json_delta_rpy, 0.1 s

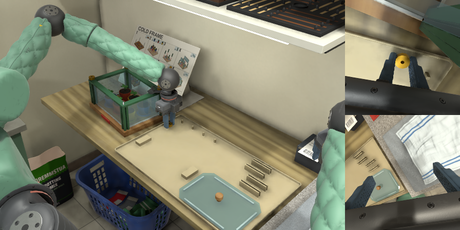R 679 -559 308, 31 14 -94, -27 -94 -23, 110. L 780 183 18, 0 0 -100, 99 11 0, 25. Base. Camera -43 -835 920, 53 64 -55, 77 -64 0

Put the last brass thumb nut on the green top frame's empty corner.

{"left": {"position": {"x": 0.2, "y": -0.1, "z": 4.8}, "grip": 0.01}}
